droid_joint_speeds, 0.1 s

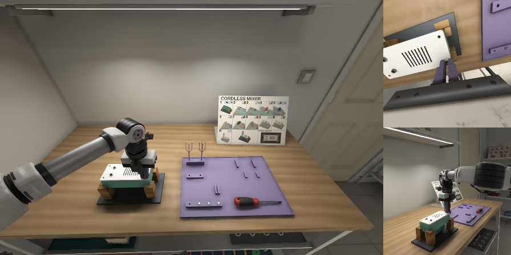R joints -73 101 87 123 80 87 -34, 636 76 143, 0 0 -100, -27 -96 0, 7. Torso joints 680. Base. Camera 254 -21 637, 78 -19 -60, -24 -97 0

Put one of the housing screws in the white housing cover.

[0.01, -0.11, -0.06, 0.04, 0.12, 0.12, 2.10, 1.00, 0.000, 0.000, 0.000, 0.00]
